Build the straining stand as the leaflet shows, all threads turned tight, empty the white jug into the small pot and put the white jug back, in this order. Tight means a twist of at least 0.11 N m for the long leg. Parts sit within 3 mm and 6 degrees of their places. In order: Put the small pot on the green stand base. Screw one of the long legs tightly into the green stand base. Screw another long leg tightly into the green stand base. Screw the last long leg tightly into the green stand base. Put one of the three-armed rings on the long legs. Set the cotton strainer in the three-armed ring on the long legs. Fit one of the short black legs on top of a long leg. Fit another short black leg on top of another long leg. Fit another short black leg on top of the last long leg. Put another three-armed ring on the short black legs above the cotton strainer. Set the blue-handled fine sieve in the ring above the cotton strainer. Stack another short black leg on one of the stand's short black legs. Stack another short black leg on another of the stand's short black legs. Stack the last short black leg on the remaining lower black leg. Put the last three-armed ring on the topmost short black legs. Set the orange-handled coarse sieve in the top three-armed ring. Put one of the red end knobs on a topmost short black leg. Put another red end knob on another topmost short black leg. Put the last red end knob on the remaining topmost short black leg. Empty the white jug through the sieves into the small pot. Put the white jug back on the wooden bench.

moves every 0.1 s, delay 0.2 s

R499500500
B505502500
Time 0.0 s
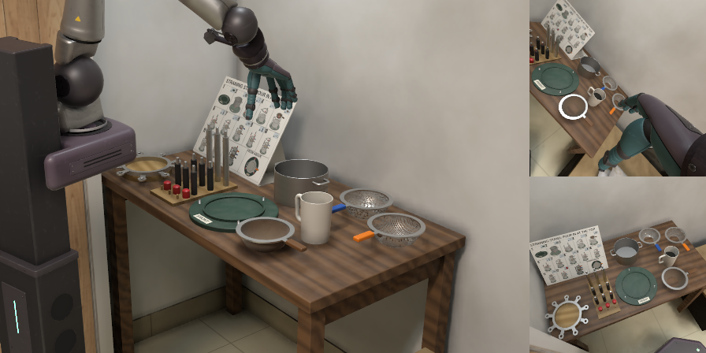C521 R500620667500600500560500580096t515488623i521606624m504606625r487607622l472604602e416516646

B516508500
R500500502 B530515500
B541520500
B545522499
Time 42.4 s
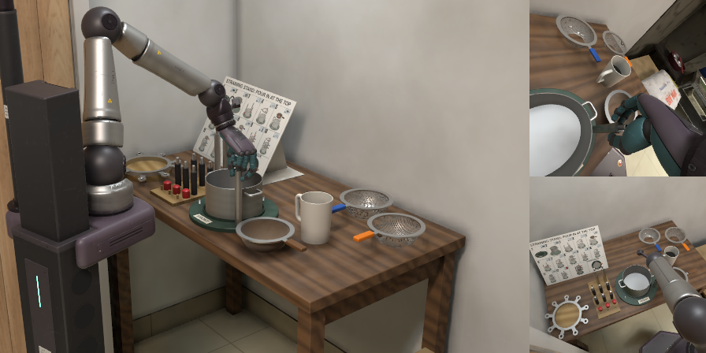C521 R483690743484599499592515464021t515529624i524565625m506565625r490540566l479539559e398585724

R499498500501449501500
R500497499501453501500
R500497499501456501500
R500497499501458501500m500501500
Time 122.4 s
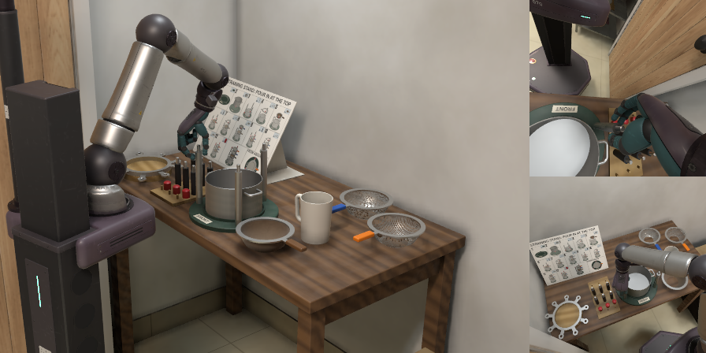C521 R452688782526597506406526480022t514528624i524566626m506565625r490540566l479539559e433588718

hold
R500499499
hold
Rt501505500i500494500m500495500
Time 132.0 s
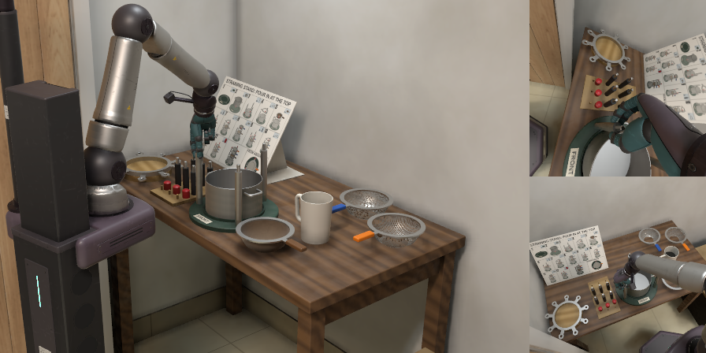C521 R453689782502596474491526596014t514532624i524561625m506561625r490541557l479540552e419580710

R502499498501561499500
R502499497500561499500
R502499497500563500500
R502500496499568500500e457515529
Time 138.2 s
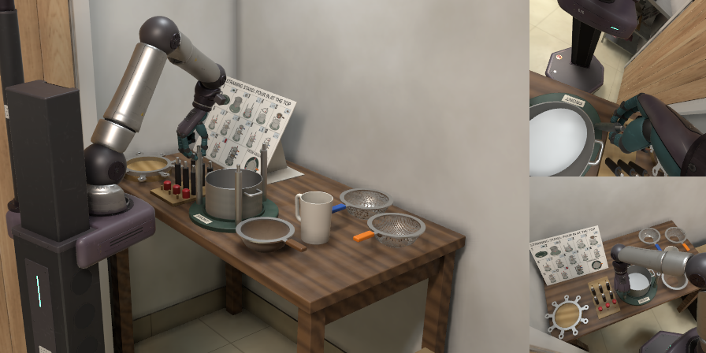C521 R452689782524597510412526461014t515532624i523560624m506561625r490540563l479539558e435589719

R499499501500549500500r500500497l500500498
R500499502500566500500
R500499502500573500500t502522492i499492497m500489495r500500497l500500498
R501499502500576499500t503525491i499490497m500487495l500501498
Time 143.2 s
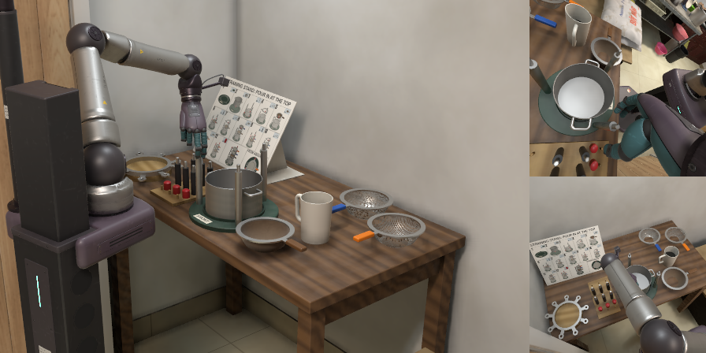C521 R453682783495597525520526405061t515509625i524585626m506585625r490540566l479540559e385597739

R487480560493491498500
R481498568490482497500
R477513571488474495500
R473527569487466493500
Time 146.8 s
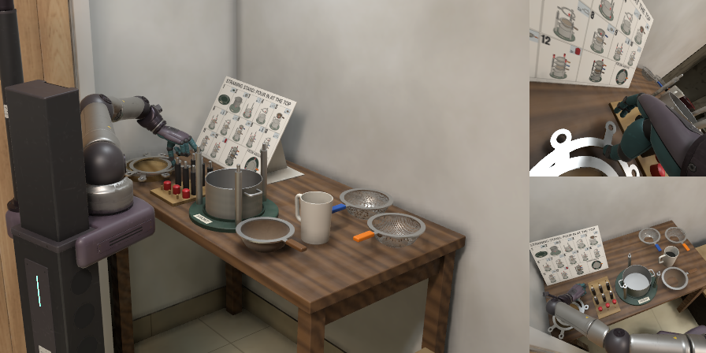C521 R436719848518598497597482482063t515507625i524585626m506585625r490540566l479540559e382652767

hold
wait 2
R497499500t500501500
R495499501500499499500
R494501501t500500501
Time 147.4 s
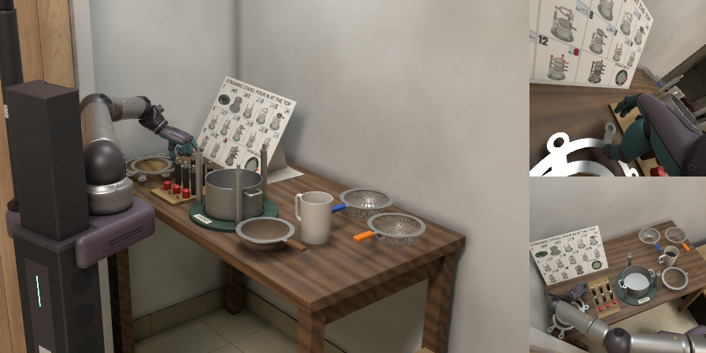C521 R437719848518598497597481482061t515509624i524585626m506585625r490540566l479540559e382652767

R495503501
R497506500t501499501
R499508499t501499500
R500510499
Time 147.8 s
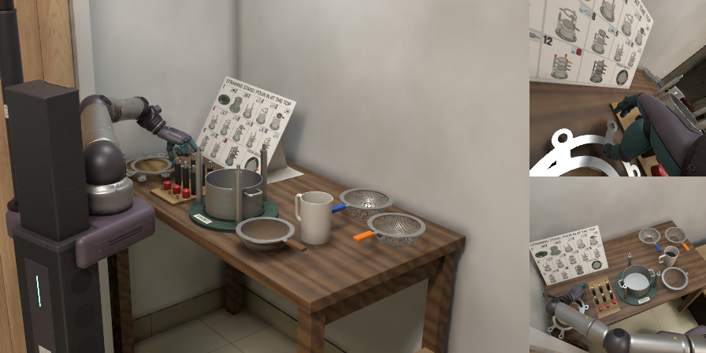C521 R436719849519598497597480483061t515509624i524585626m506585625r490540566l479540559e382653767

R500509499
R500506499t499500500
R500502498
hold
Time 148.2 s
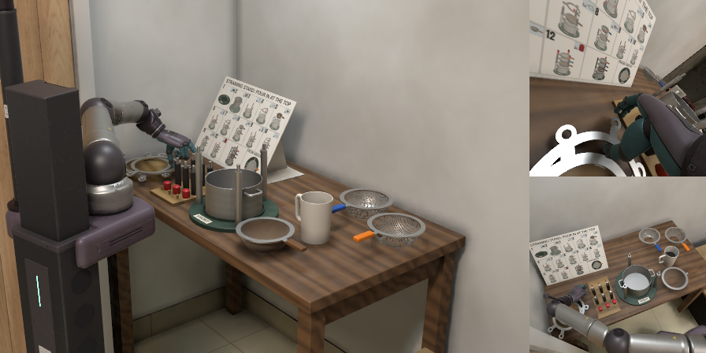C521 R435723849519598497597480483062t516509624i524585626m506585625r490540566l479540559e383655768

hold
hold
Rt500512500i500490500m500488500
hold
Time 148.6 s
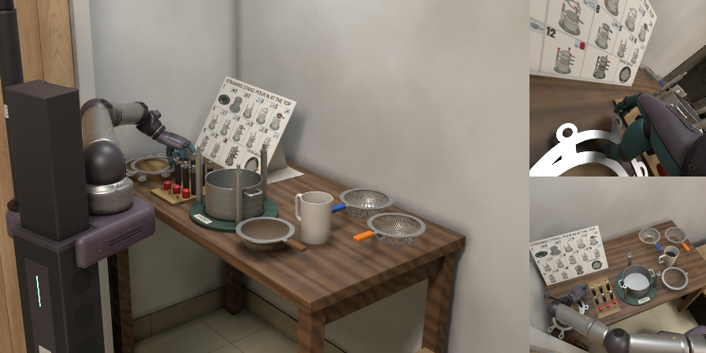C521 R435724849519598497597480483062t515509624i524585626m506585625r490540566l479540559e382656768

Rt500510500i500489500m500495500
Rt500499499i500499499m500499499
Rt501509499i499495499m500494498r500501499l500500499
Rt501520496i498491498m500489497r500500497l500500497
Rt502527495i498487498m500487497l501500497
Rr500500497
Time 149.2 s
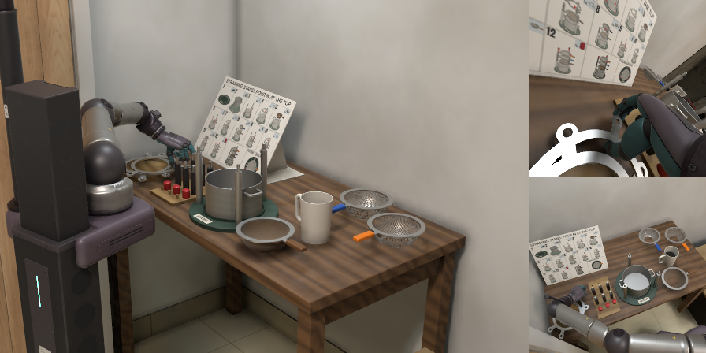C521 R435724849519598497597480483048t515514624i524577625m506577625r490540566l478540559e382656768

R500496499t502526494i499486497m500486496r500500497l501501498
R500492499r500500497l500500498
R500487499r500500497l500500498
R500485498i498487498r500500497l500500498
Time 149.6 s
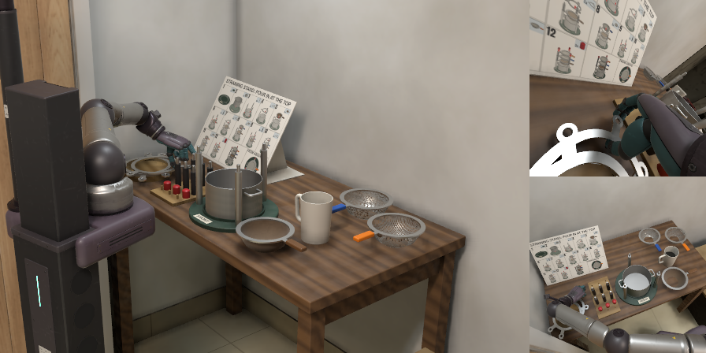C521 R435724849520598497596480483044t515517624i524576625m506576625r490540562l479540556e382656768

R500487498
R500491498r500501498l500501498
hold
R500496499501500502500
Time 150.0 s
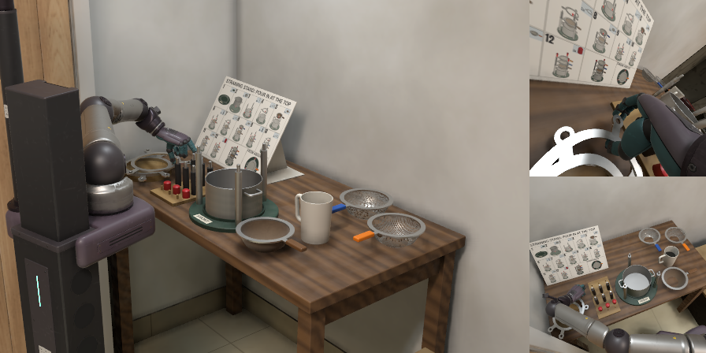C521 R435720849520598497596480483044t515517624i525576625m506576625r490540558l479540553e382653767

Rt501525494r499501499l500501499
hold
hold
R501496498r500502499
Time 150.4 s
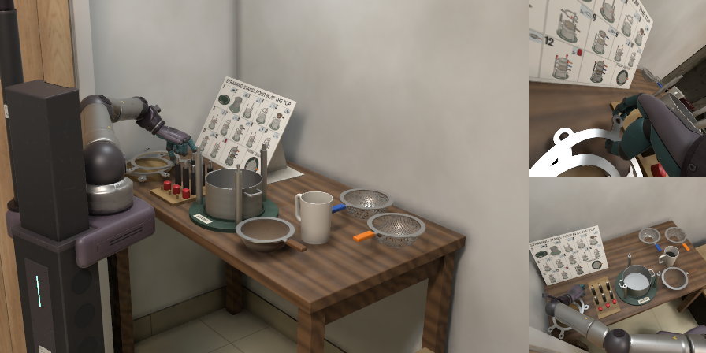C521 R435719849519598497597480483044t515517624i524576625m506576625r490541557l478541552e382652767

R502493498499499502500
R505486498
R508479497499499503500
R514471495500498503500
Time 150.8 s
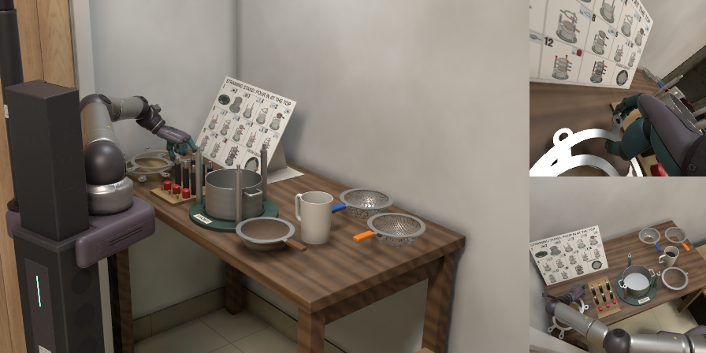C521 R435718849519598497597481483044t515517624i524576625m506576625r490543556l478542551e382652767

R520464493500496503500
R527458490500494502500
R532454487500491501500
R537453484500489501500
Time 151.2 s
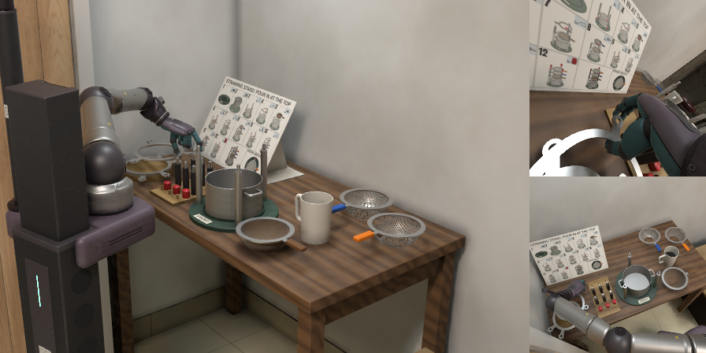C521 R439710848517599496598483486044t515517624i524576625m506576625r490543556l478542551e382645766

R540455480500487501500
R542457476500487501500
R543460473500486501500
R543462470500486501500
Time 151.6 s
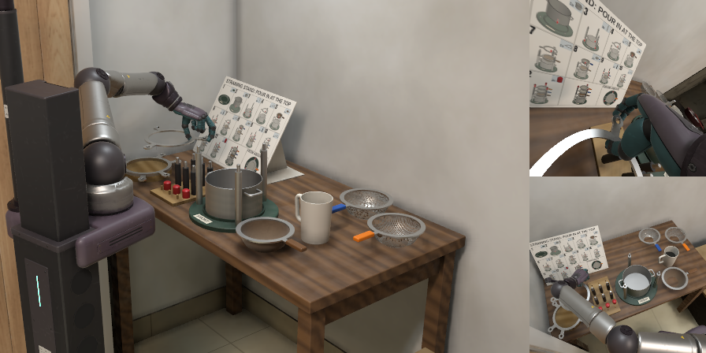C521 R451696843516599498599484497044t515517624i524576625m506576625r490543556l478542551e382630762

R544465467500485500500
R543468463500485500500
R542471460500485500500
R541475457500486501500
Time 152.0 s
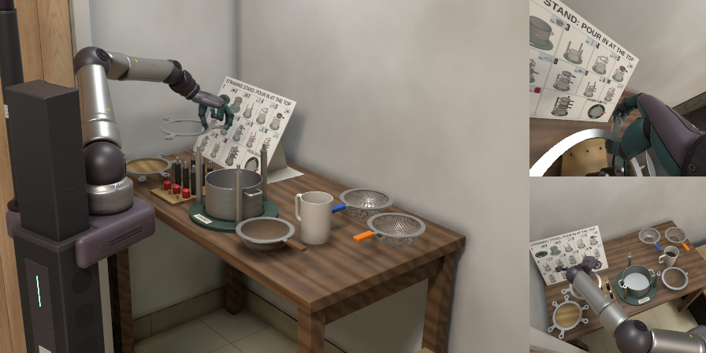C521 R466683834516599501598484514044t515517624i524576625m506576625r490543556l478542551e385614754

R540478455500486501500
R538483452500485501500
R536487449500485501500
R533493447500485501500
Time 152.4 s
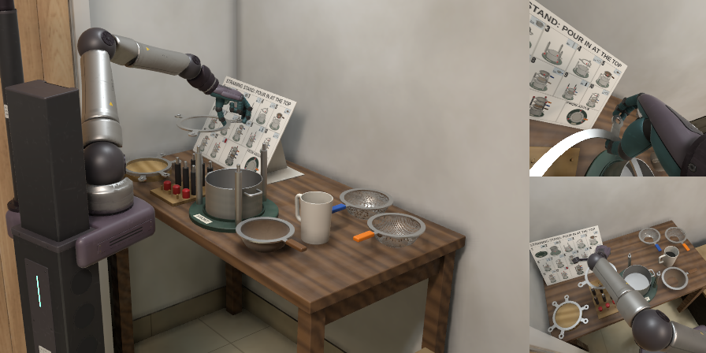C521 R480675821516599503594484531044t515517624i524576625m506576625r490543556l478542551e391600744

R531499447500486500500
R526505450500487500500
R522509454500488501500
R516511462500489501500
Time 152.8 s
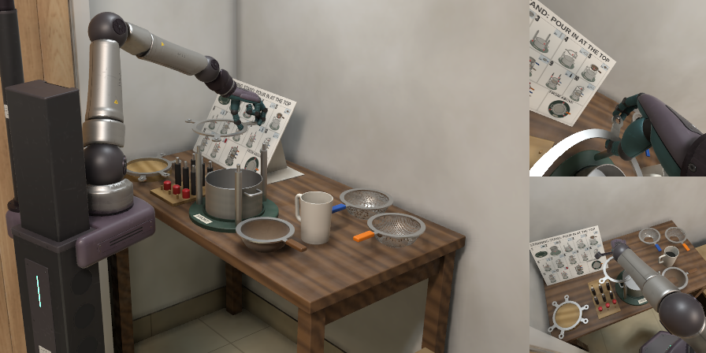C521 R491672803515599506587484547044t515517624i524576625m506576625r490543556l478542551e402588730

R512511470500491501500
R507510479500494501500
R504507487500496501500
R501504493
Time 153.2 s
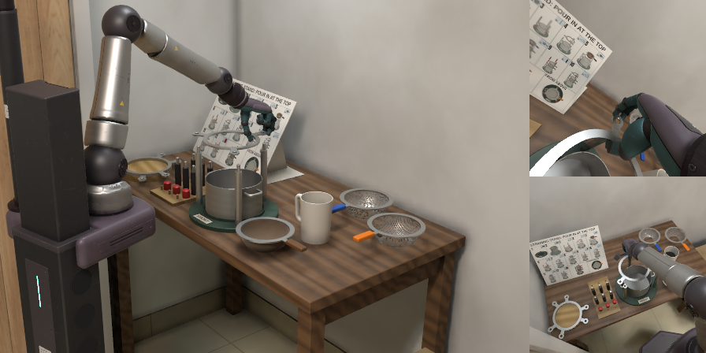C521 R498676790514599508580484558044t515517624i524576625m506576625r490543556l478542551e413582719

hold
hold
hold
hold
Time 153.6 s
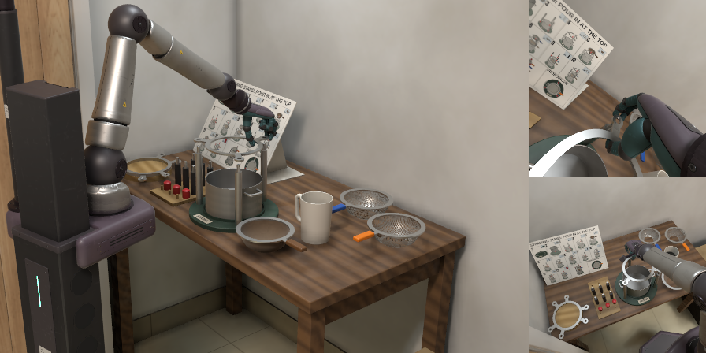C521 R499678787514599509578483561044t515517624i524576625m506576625r490543556l478542551e417582716

hold
hold
R500502498499500499500
R499505498
R499507498499500499500t500525495i498486498m500486497
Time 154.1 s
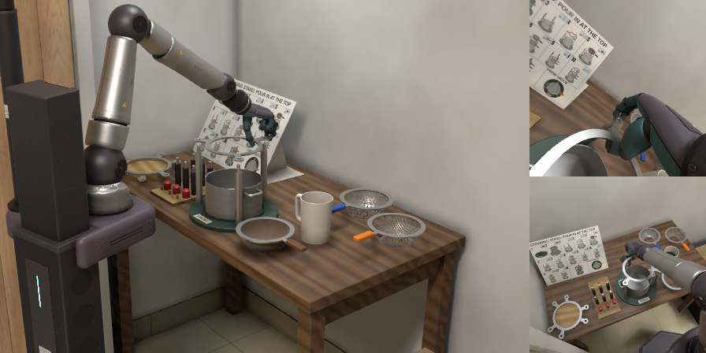C521 R499678787514599509578483560044t515517624i524576625m506576625r490543556l478542551e417582716

R499506499
R500504499499499500500
R500504499499498501500
R500503499499501501500
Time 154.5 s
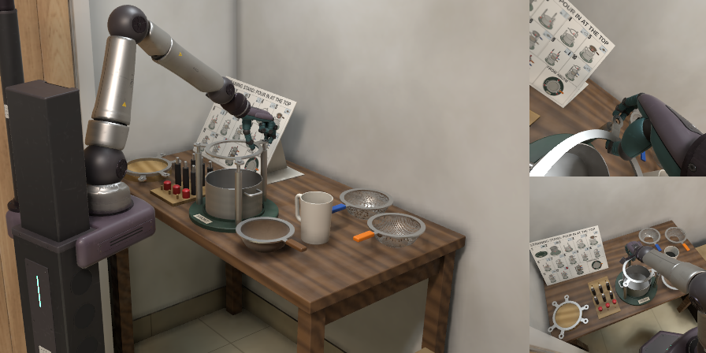C521 R499681787516598509578482561044t514516624i524575626m506576625r490543556l478542551e416582718

R500502499500504501500
R499502500500503500500
R499501499500500500500
Rt503526494
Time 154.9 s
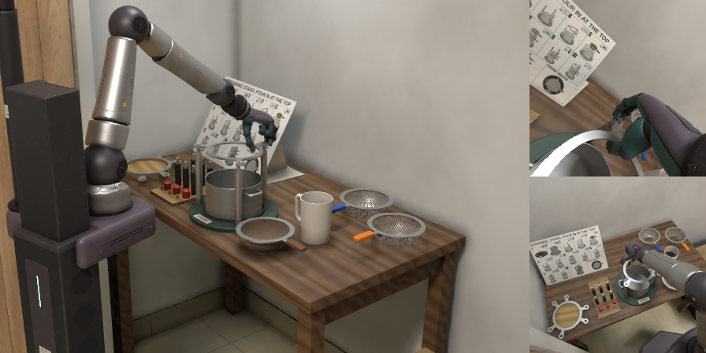C521 R499682787515598508579483560044t513516624i524575626m506576625r490543556l478542551e416583719

hold
hold
R500499499
hold
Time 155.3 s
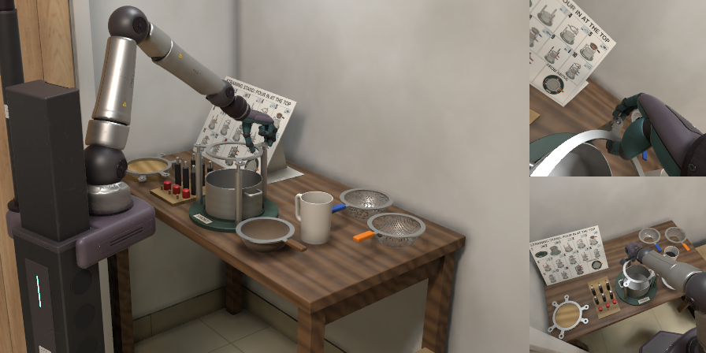C521 R499683787516598508578482560043t514517624i524575626m506576625r490543556l478542551e416583720

hold
R499497499499501501500
R499496500499502501500
R499496500500501501500
R500498499500500500500
R500499499500501500500
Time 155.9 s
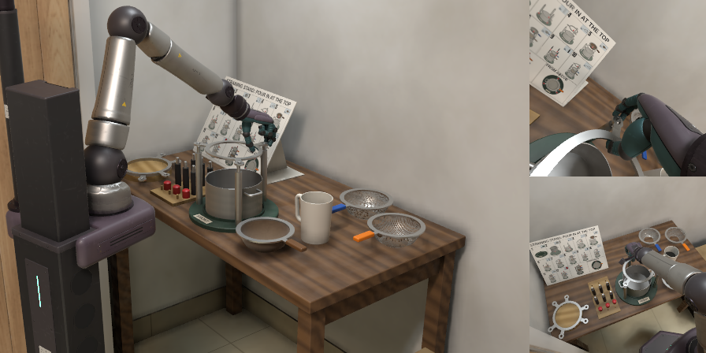C521 R499682787516598508579483559043t514517624i524575626m506576626r490543556l478542551e415583720

R499500499499503500500
R499500500499502501500
R499500499499500501500
Rt503525495
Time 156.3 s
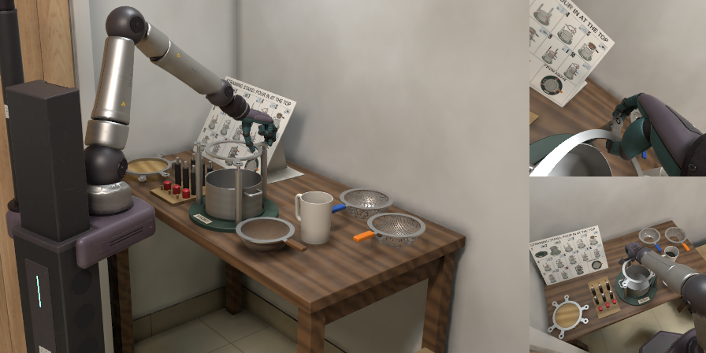C521 R498683787516598508580482558043t514517624i524575626m506576626r490543556l478542551e414584721

hold
hold
R500501499500499501500
R500503499500498501500
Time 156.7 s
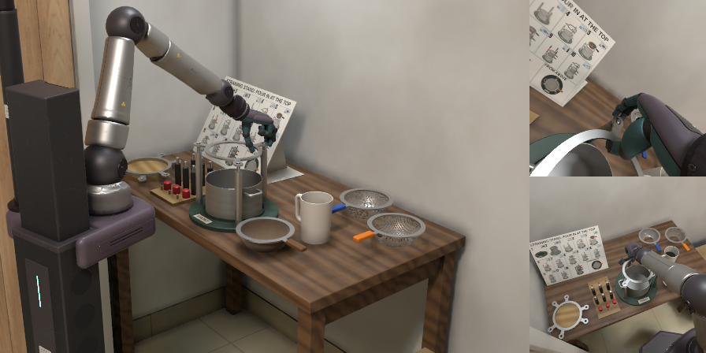C521 R498683787516598507579483558043t515517624i524575626m506576626r490543556l478542551e414584721

R500505499500500501500
R500506499500502501500
R499506499
R499505499499500500500
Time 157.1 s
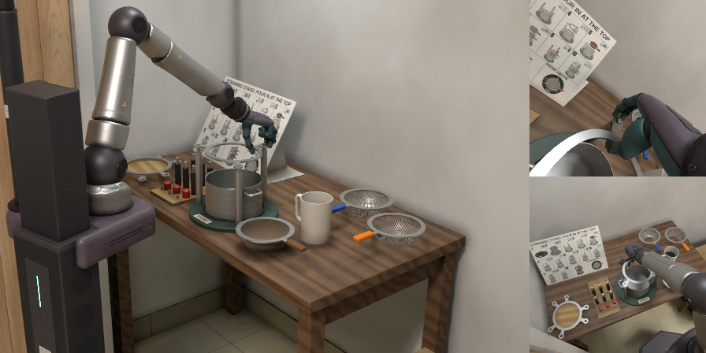C521 R499684787516598508579483559043t515517624i524575626m506576626r490543556l478542551e415584721

R500504498
R500503498
hold
hold
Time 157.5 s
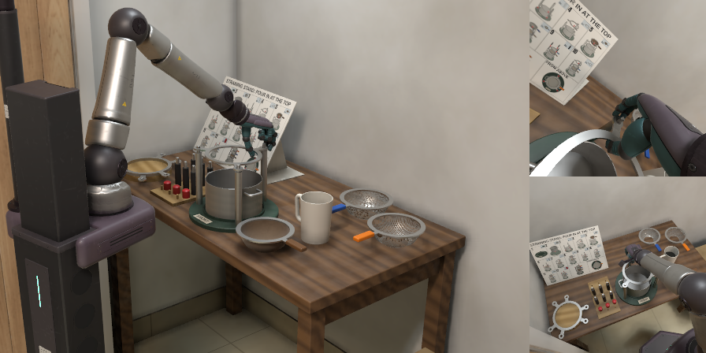C521 R498686787516598508579483559043t515517624i524575626m506576626r490543556l478542551e415585723

hold
R499498499500499499500
R499498499501498497500
R499498499500500497500
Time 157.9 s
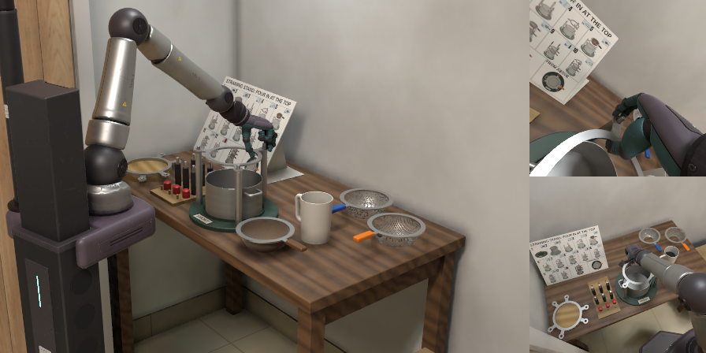C521 R498687787516598508579482559043t515517624i524575626m506576626r490543556l478542551e415585723

R499499499500503498500
R500499500500502500500
R500500499500499500500
hold
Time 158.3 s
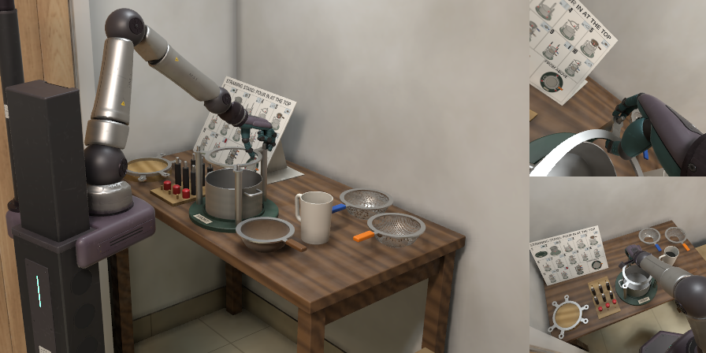C521 R498687787520598508579479558043t515517624i524575626m506576626r490543556l478542551e413585725

hold
hold
R499498499499501501500
hold
hold
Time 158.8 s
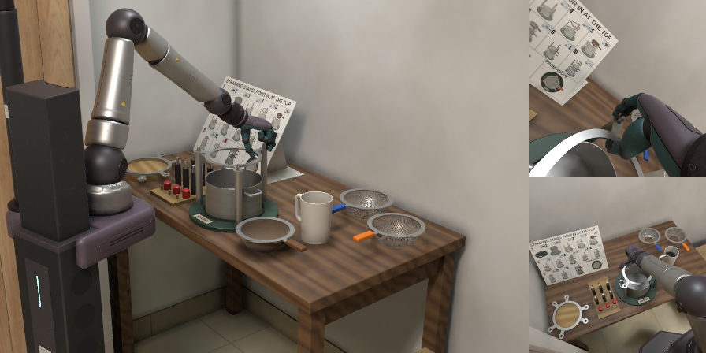C521 R499687787520598509578479559043t515518624i524575626m506576626r490543556l478542551e413586725

hold
hold
R500499499501500500500t501512498i498493499m500493498
Rt500501500i500499500m500499500
R499500498500500500500t500498500i500502500m500502500
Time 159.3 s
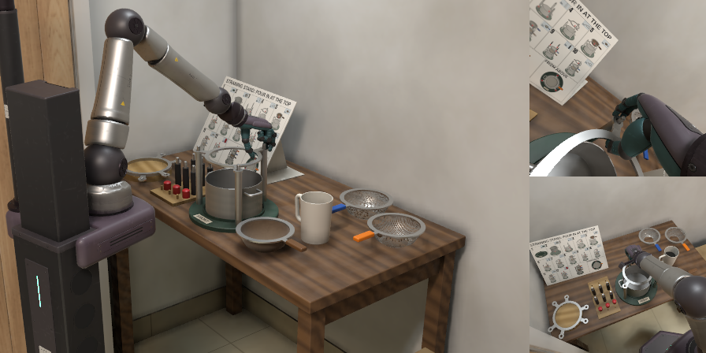C521 R498687787520598508578479559043t515518624i524575626m506576626r490543556l478542551e413586725

Rt500497500i500504500m500504500
Rt500495500i500507500m500506500r500499502l500499501
Rt500495500i499506500m500506500r500497503l500500503
R500499499t500498500i499503500m501503500r500499505l500499504
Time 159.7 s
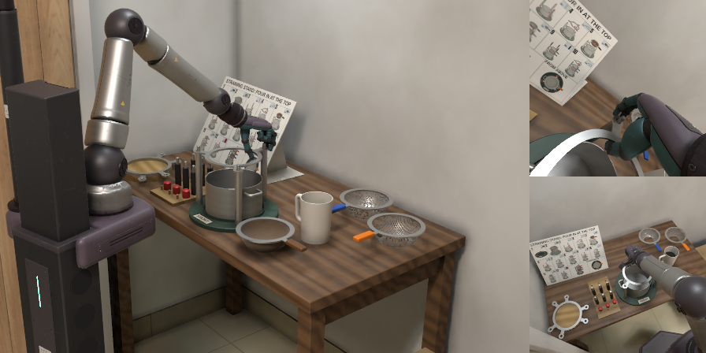C521 R498687787520598509578479559050t515514624i524579626m506579626r490543556l478542551e412586725

Rm501500500r500499503l501497504
Ri500499500r500500502l501498505
R499500498r500500502
R498500497r500500502
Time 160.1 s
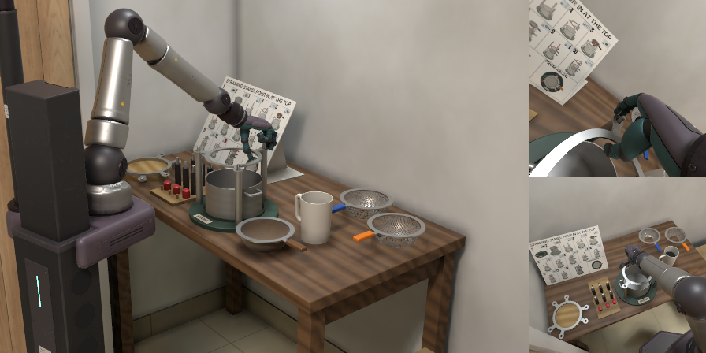C521 R498687787520598508578479559057t515511624i523583626m507583626r490541561l478539556e412586725

Rr500500502l500500502
Rr500500502
Rr500500502
Rr500500502
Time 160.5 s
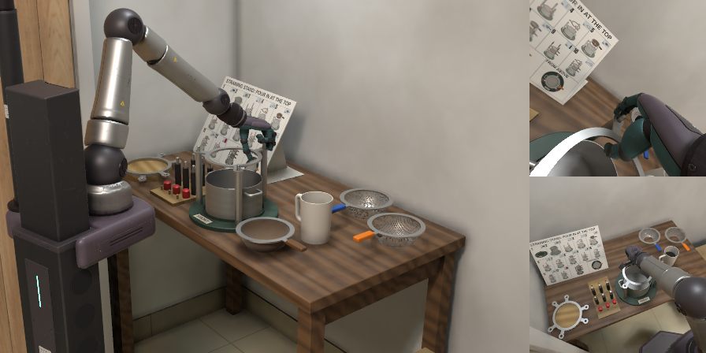C521 R498687787520598508578479559056t515511624i524582626m507583626r490541563l478539559e412586725

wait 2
R500497499
R500493499
R501484497500500501500
R502477493499500502500
R505473482496501506500
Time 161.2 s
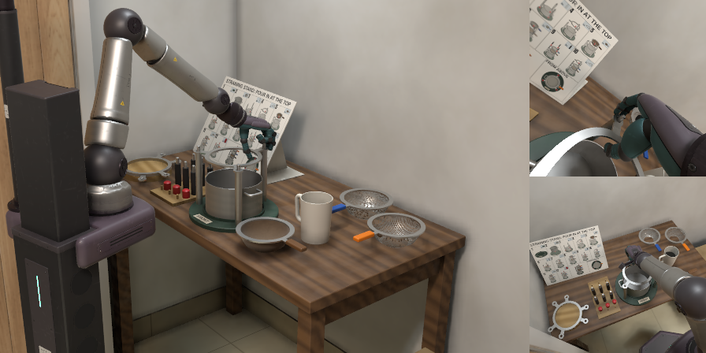C521 R498687787520598508578479559056t515511624i524582626m507583626r490541566l478539560e412585725

R509474470493501510500
R515482452490501515500e524489460
R519493439488500520500e528493464
R520504430488499522500
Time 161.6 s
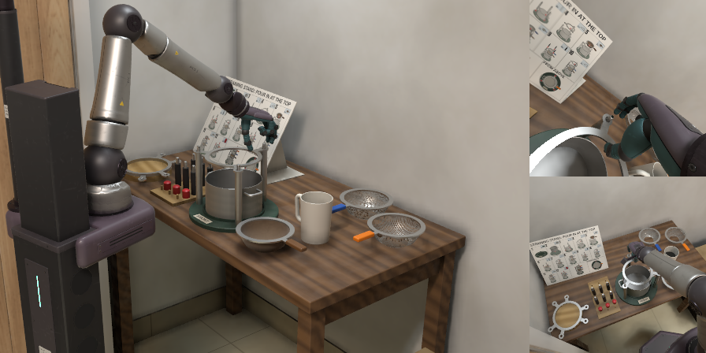C521 R499679782515599504580486559056t515511624i524582626m507583626r490541566l478539560e414581716

R520510427490498523500
R520515425494498521500
R520517425497498518500
R520519424500498514500
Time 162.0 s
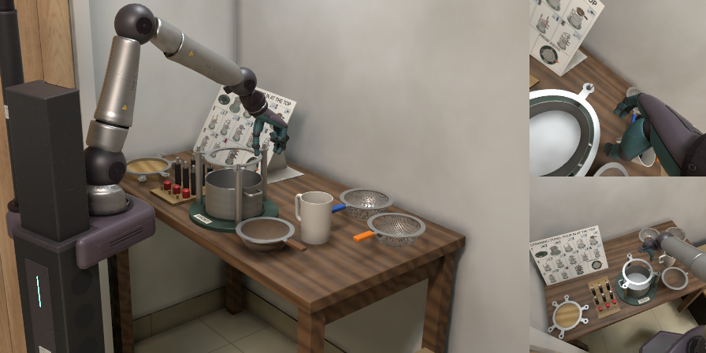C521 R504679760491599491580513559056t515511624i524582626m507583626r490541566l478539560e424580705

R519521424503498510500
R518523424507498506500
R517525424510499501500
R516528425513500496500
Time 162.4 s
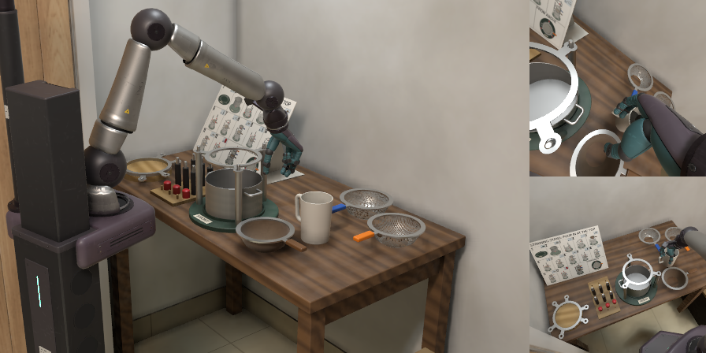C521 R510685734473596489575528560056t515511624i524582626m507583626r490541566l478539560e434582698

R515531427514501492500
R512536435515502488500
R510538445514503486500
R506534460511504487500
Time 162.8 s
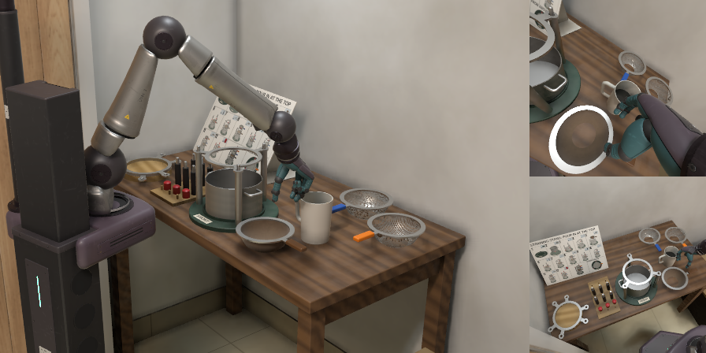C521 R516695710475597502574518564056t515511624i524582626m507583626r490541566l478539560e443584685

R503526474508503490500
R501515487505502493500
hold
hold
